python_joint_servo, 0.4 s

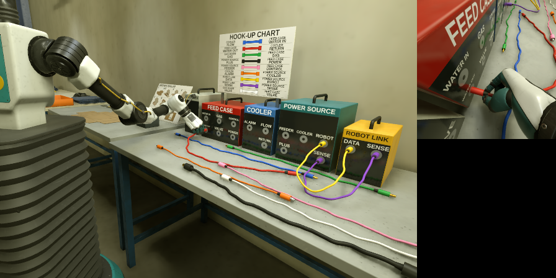R joints 45 18 50 -24 -80 132, 596 -523 38, 54 -18 -82, -58 -79 -21, 0, tips 13 45 121, 17 52 124, 7 45 63, -10 43 56, -22 42 51. Torso joints 319. Base. Camera -705 -746 377, 95 13 -28, 14 -99 3
arm.servo_j([0.780, 0.307, 0.867, -0.414, -1.400, 2.302])
arm.gripper.move(0.000)
arm.move_thumb(0.013, 0.045, 0.121)
arm.move_index(0.017, 0.052, 0.124)
arm.move_middle(0.007, 0.045, 0.063)
arm.move_ring(-0.010, 0.043, 0.056)
arm.move_little(-0.022, 0.042, 0.051)
torso.move(0.319)
base.move(0.000, 0.000, 0.000)

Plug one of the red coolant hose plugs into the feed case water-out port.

arm.servo_j([0.741, 0.314, 0.951, -0.405, -1.427, 2.293])
arm.gripper.move(0.013)
arm.move_thumb(0.015, 0.027, 0.125)
arm.move_index(0.015, 0.068, 0.125)
arm.move_middle(0.006, 0.044, 0.074)
arm.move_ring(-0.010, 0.041, 0.062)
arm.move_little(-0.022, 0.040, 0.057)
base.move(0.001, -0.001, 0.001)
